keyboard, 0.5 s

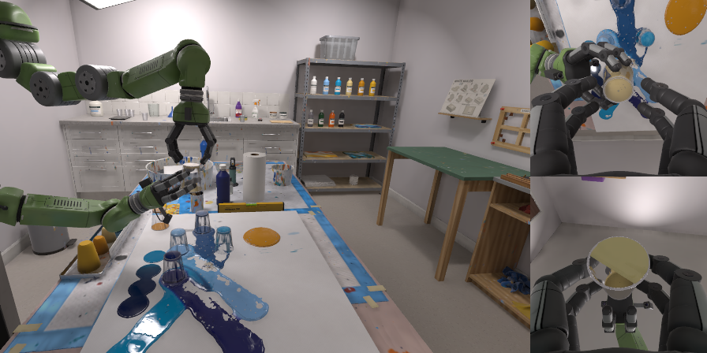R -198 258 763, 88 -47 5, -2 6 100, 45, tips 18 -30 146, 18 30 146, -18 29 146, -18 -29 146. L -195 200 766, -3 100 -6, 100 3 3, 53, tips 18 35 147, 18 -34 146, -18 -34 147, -18 35 147. Base. Camera 559, 1 31 95, 100 -3 0

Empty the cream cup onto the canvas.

R> x15 L> a1 f32 s3 x1 index 0 -2 0 middle 0 -2 0 ring 0 1 0
